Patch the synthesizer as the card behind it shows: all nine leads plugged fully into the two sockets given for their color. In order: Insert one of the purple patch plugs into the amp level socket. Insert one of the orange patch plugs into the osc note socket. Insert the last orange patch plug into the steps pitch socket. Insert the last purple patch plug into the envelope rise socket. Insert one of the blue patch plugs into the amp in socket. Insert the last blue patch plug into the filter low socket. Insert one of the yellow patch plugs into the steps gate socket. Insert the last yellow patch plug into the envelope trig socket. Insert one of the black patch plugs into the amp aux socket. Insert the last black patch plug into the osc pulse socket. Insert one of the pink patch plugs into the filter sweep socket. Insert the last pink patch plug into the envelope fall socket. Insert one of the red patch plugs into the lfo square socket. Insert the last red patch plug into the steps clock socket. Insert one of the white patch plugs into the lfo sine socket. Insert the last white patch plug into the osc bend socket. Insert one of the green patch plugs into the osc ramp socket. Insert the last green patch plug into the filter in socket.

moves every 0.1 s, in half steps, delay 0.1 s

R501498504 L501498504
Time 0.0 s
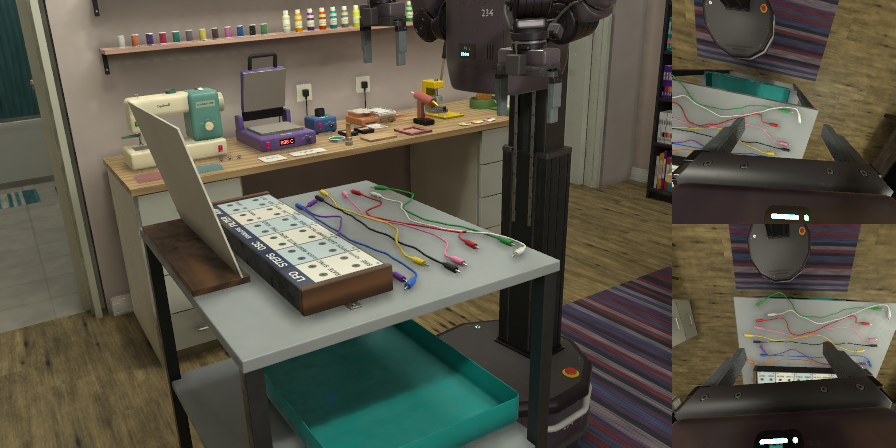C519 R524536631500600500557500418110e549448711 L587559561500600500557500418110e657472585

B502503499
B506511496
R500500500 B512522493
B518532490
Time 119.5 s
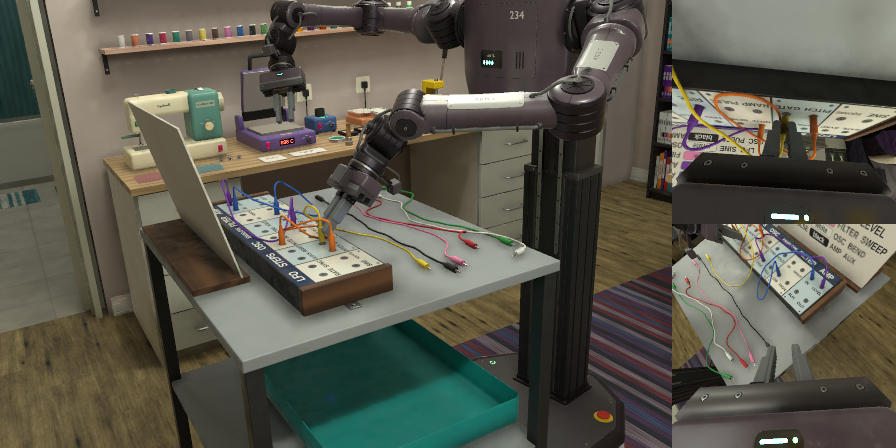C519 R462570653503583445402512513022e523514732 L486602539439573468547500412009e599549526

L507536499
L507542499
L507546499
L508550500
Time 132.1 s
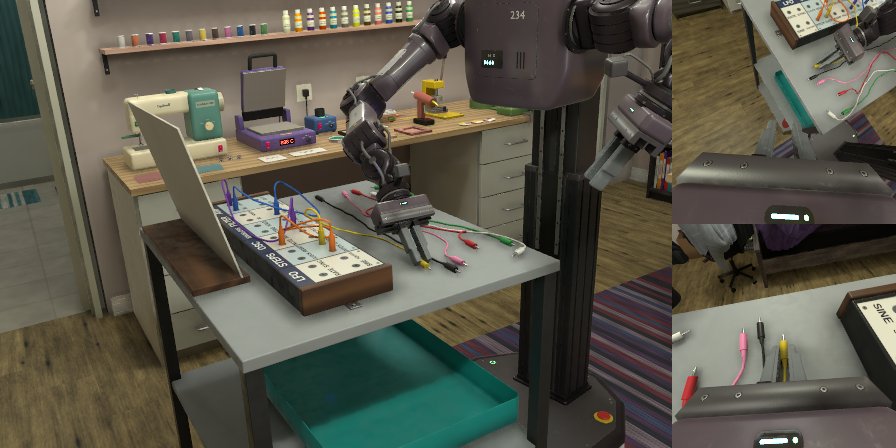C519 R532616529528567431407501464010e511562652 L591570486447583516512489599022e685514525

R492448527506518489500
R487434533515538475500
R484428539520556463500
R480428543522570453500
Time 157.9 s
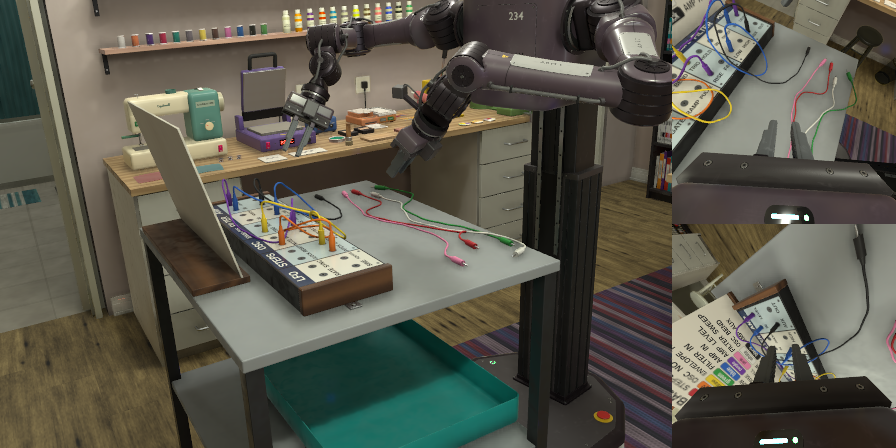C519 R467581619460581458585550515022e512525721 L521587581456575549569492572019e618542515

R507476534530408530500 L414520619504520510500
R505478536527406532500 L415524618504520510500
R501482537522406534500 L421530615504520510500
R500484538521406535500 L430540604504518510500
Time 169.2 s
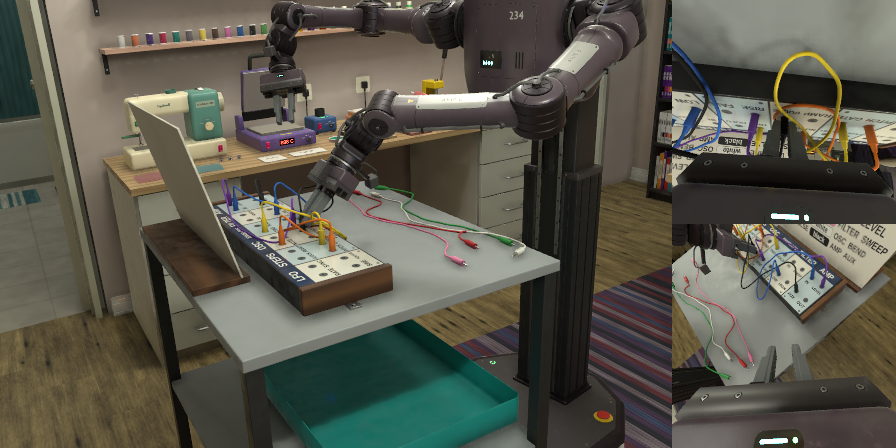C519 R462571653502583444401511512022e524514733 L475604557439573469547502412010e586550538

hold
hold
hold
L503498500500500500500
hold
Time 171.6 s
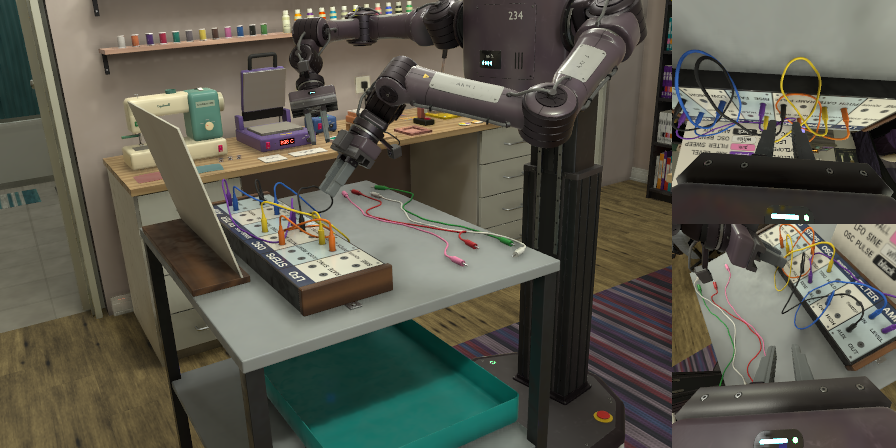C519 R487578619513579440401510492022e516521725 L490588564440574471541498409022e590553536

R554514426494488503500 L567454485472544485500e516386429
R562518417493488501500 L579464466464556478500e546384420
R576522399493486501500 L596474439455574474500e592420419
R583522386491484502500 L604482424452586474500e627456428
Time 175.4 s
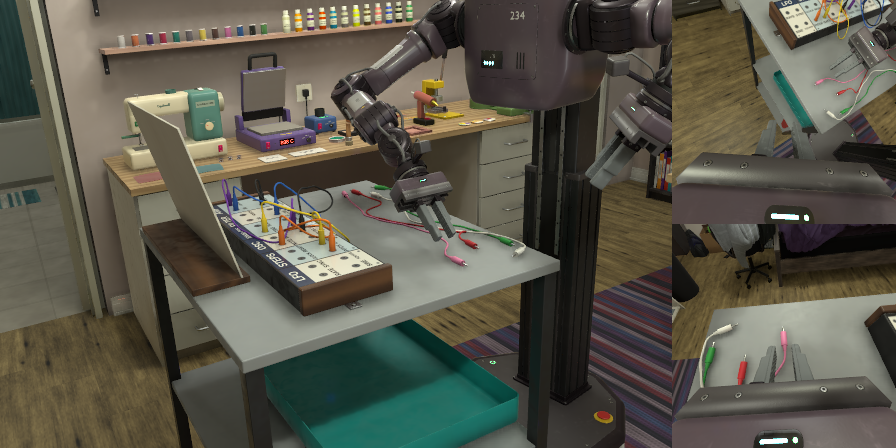C519 R545609537535567434412500453022e507558656 L592570486447583517513488599022e685516525

R517530471500498500500
R514530482500496500500
R508520490
R503510497
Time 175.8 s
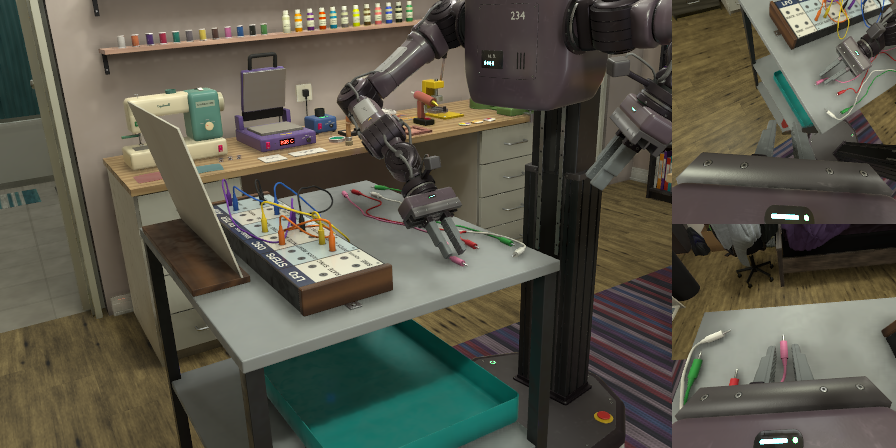C519 R548616530537567435413500451022e510560649 L592570486447583517513488599022e685516525

R501504501
hold
hold
hold
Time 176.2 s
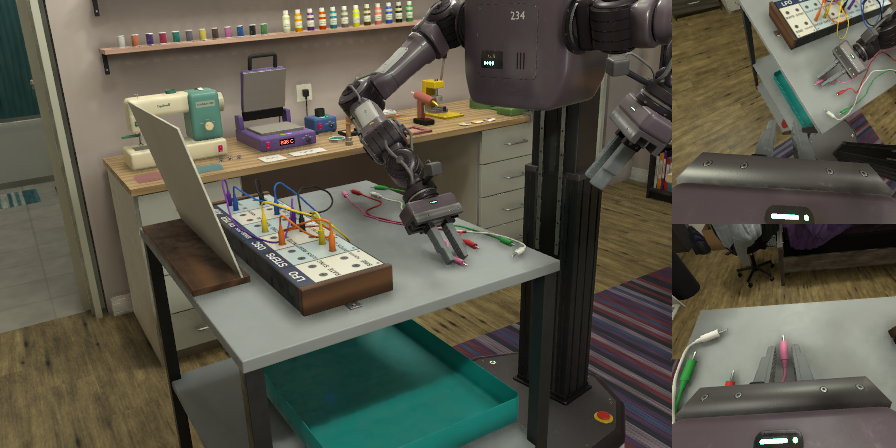C519 R549618529537567435413500451022e511560648 L592570486446583517513488599022e685516525

R501498501500500500478
hold
hold
hold
hold
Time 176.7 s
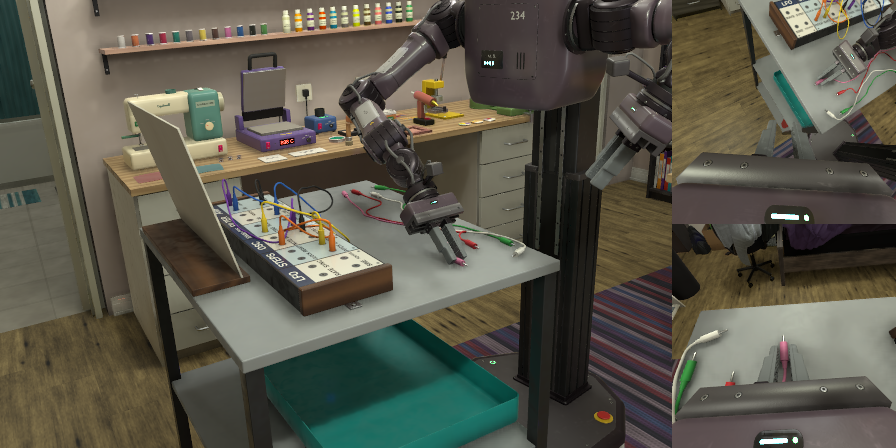C519 R549618529537567436413500451011e511560648 L592570486447583517513488599022e685516525

hold
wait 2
R498490507
R495478513500502500500
R490454522506512495500
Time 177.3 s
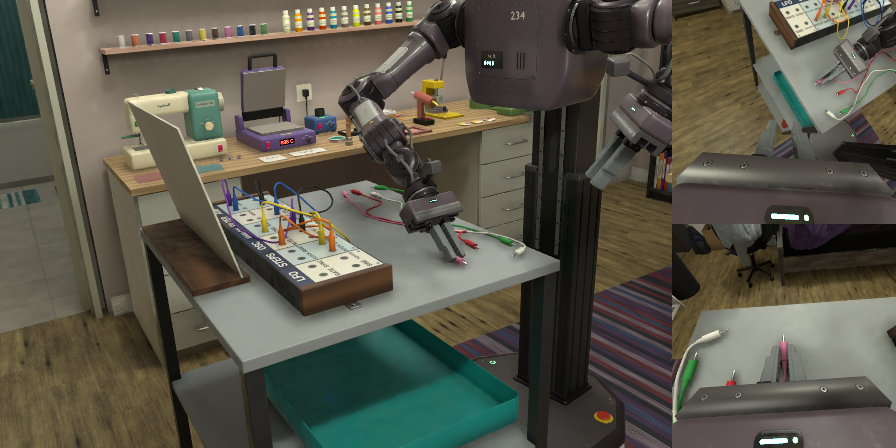C519 R548616530536567435413500451010e511560648 L592570486447583517513488599022e685516525

R483432532513526485500
R475418544522546474500
R465412554529566463500
R456418562530580456500
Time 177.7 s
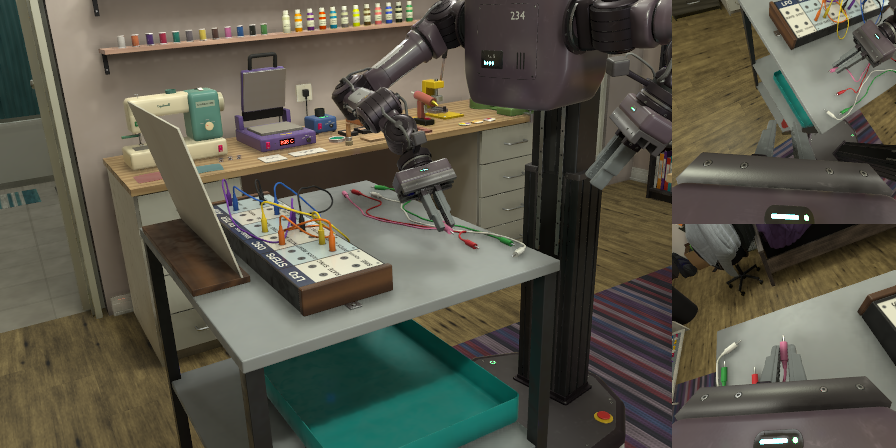C519 R542599539527571435404523485010e506557657 L592570486446583517513488599022e685516525

R449428568531586453500
R440440574528590453500
R430452577523592454500
R425468581518594454500e475460553
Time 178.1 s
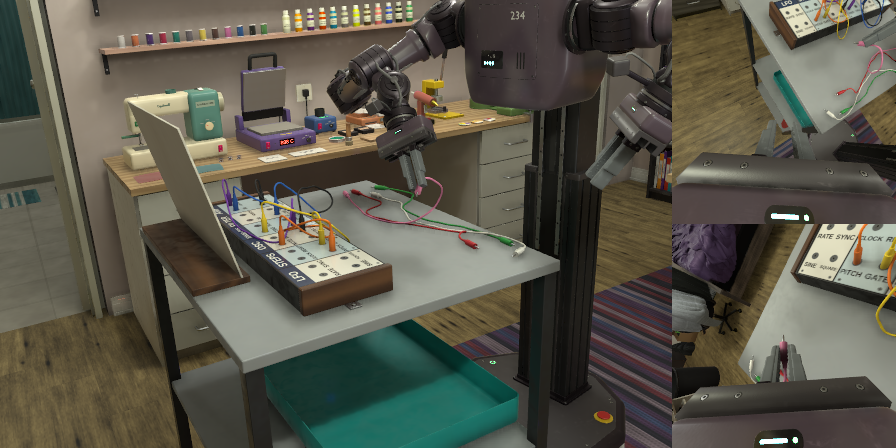C519 R531586552512577437425548545010e504555663 L592570486446583517513488599022e685516525

R421480583513598455500e463430569
R418488585508598455500e477440570
R420494584503598456500e488456573
R420496584498600459500e500468568
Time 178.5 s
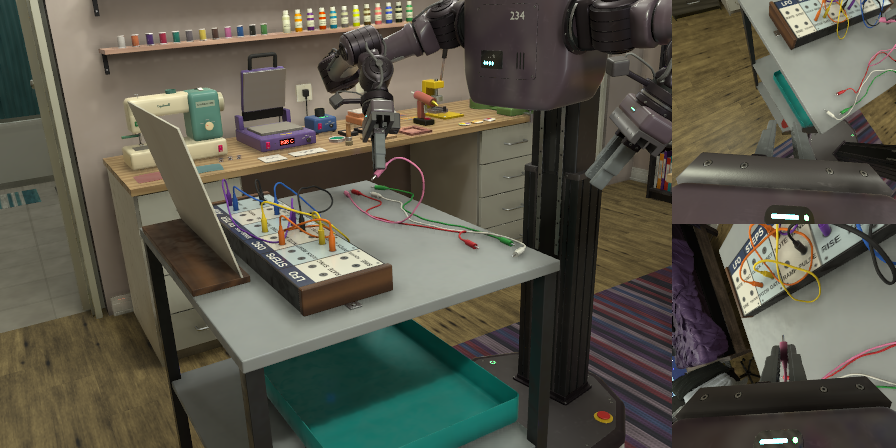C519 R513582570494581442493558581010e498544677 L592570486447583517513488599022e685516525

R418496583493600460500e505472565
R418498583489600461500e508468566
R416496580485600465500e511474560
R408496568479600468500
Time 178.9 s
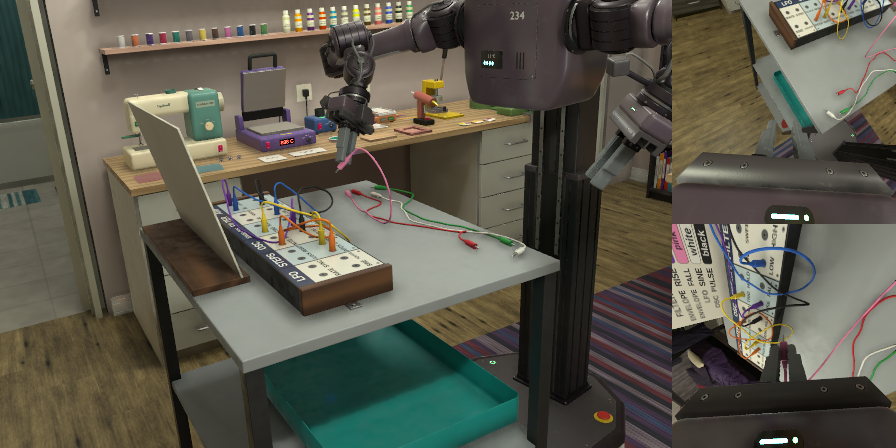C519 R495582588476582448566553554010e499537694 L592570486446583517513488599022e685516525

R400498556475600469500
R392496536470598470500
R389498515464598473500
R390498492460596477500
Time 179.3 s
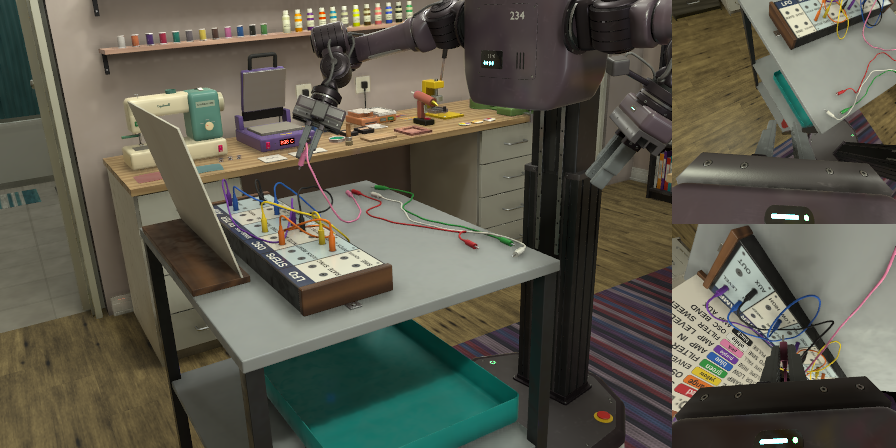C519 R472581597459580457591536481010e501535701 L592570486446583517513488599022e685516525

R394498475458592481500
R397508467461582484500
R407524466465566488500
R435548476475544493500
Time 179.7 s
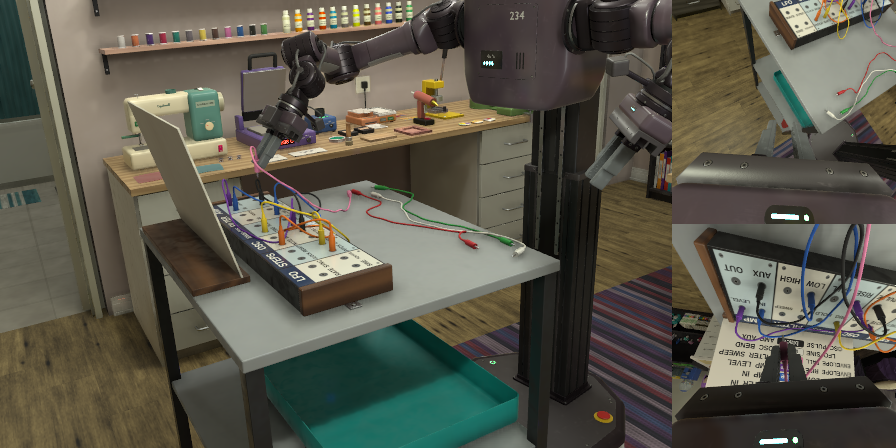C519 R445584591444576467556506418010e499542688 L592570486447583517512488599022e685516525

R464566487486524499500
R485564495493508501500
R499552501
R503532503
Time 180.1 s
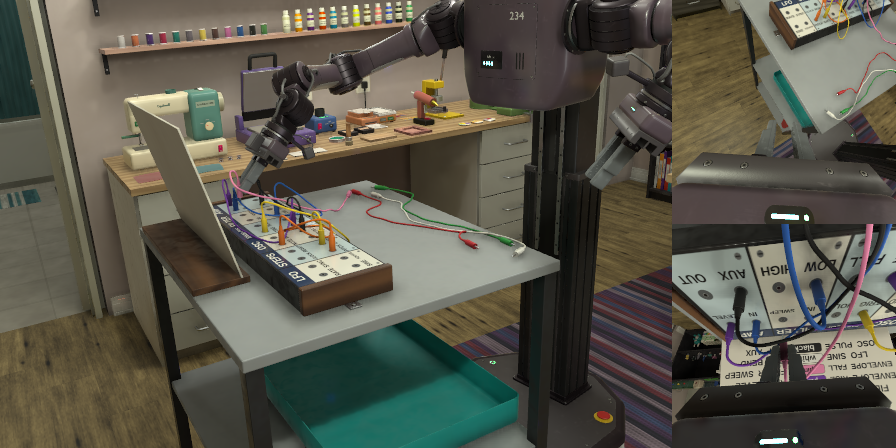C519 R440597589441574468547500412010e501547687 L592570486447583517513488599022e685516525

R503516500500500500500
R503508500
hold
hold
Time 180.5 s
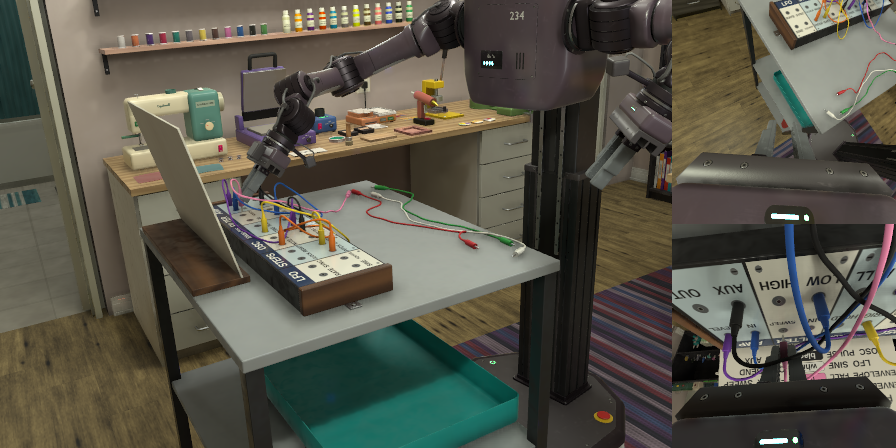C519 R440600589441574468547500412010e501548686 L592570486447583517513488599022e685516525

hold
hold
R500498503
hold
R500504503
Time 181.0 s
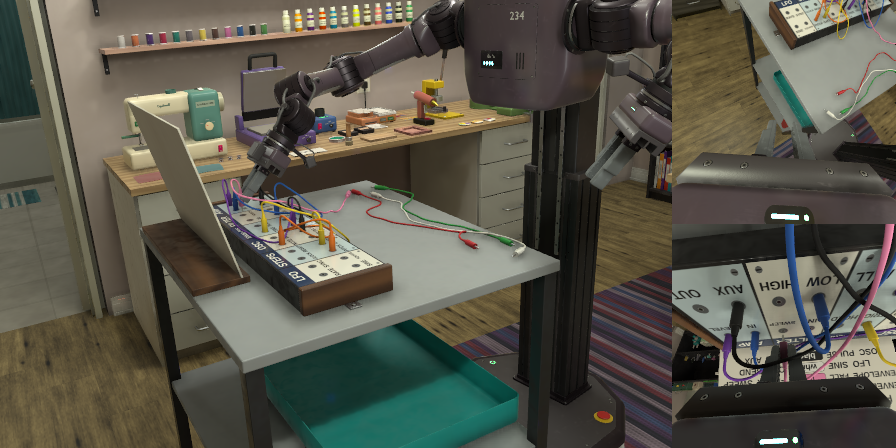C519 R440600589441574468547500412010e501548687 L592570486447583517513488599022e685516525

R501508501
R501512501
R503512503
R503514503
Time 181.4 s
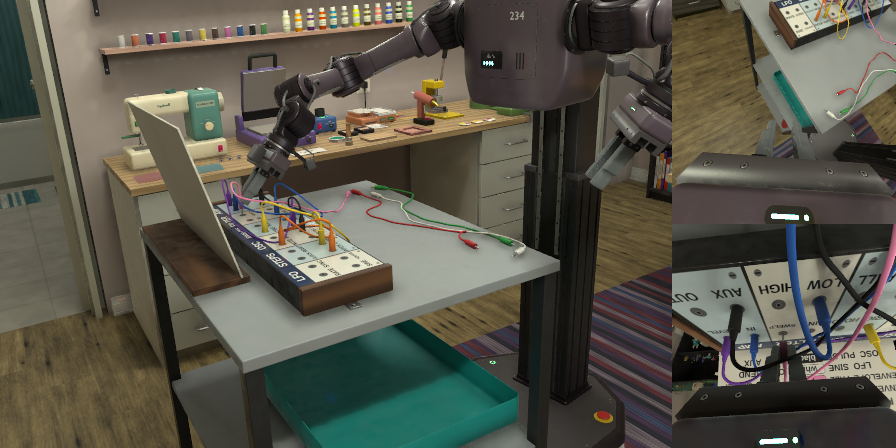C519 R440602588441574468547500412010e501549686 L592570486447583517513488599022e685516525

R501516504
R503518506
R503524506
R503528506
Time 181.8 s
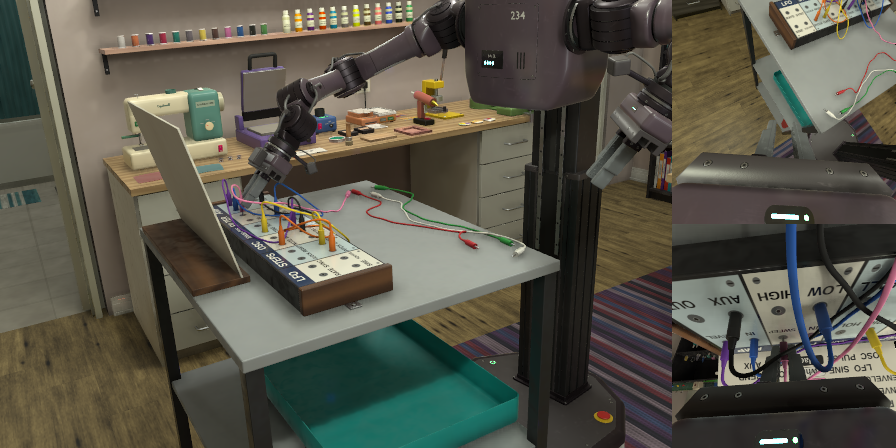C519 R441603588440573468547499412010e502549687 L592570486446583517513488599022e685516525

R503530506
R503536506
R504540507
R505546506506498495500
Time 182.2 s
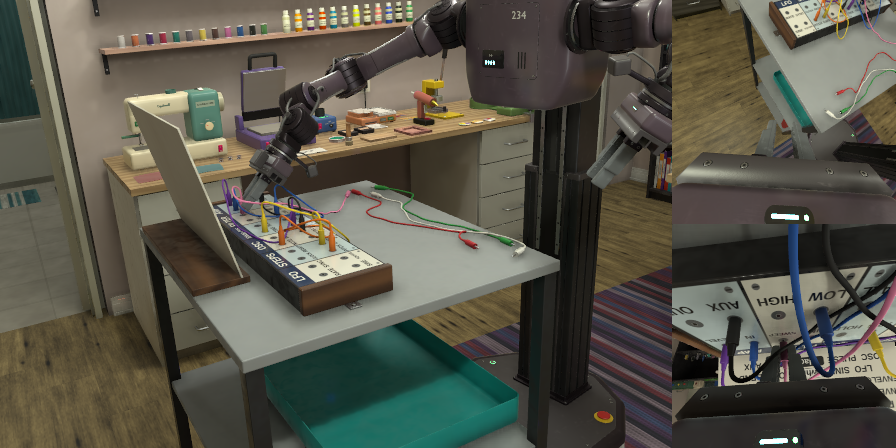C519 R441604588439572467546499411010e502550688 L592570486446583517513488599022e684516525

R505552506
R507554507
R507558507e500506492
R507564507
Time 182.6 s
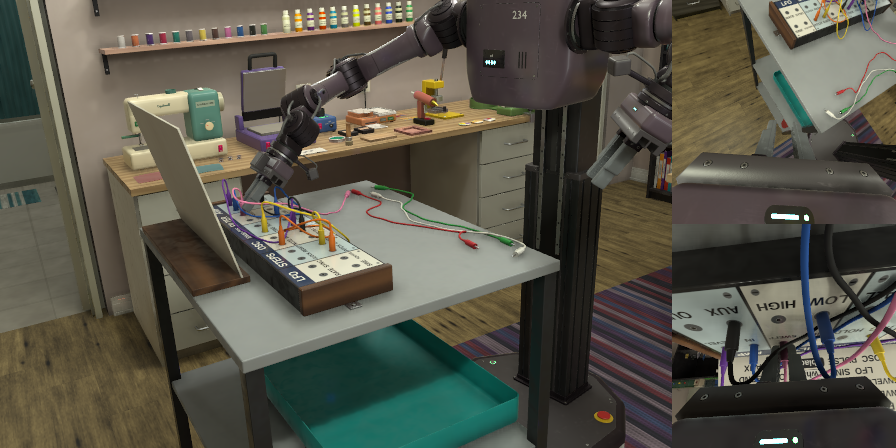C519 R441605588438571467546499411010e502550687 L592570486446583517513488599022e684516524

R507568507
hold
R507566507
R507556507
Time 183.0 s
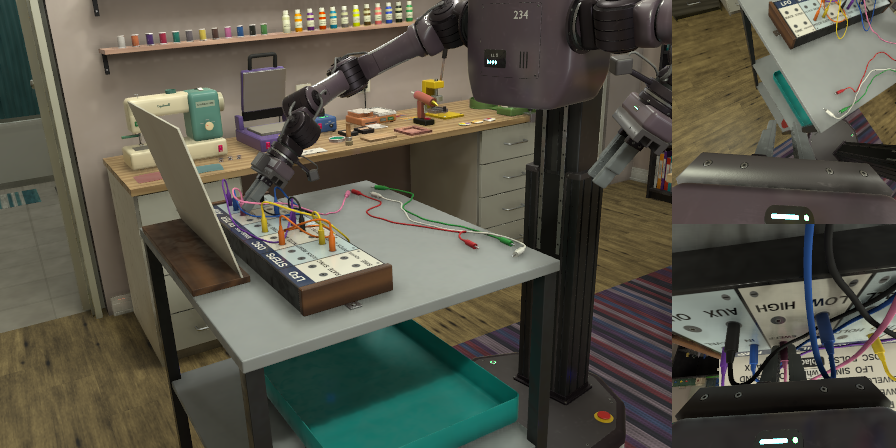C519 R441605588437570467546499411010e502549687 L593570487446583516513489599022e684516525

R505544506
R505534506
R504522504
R504512504
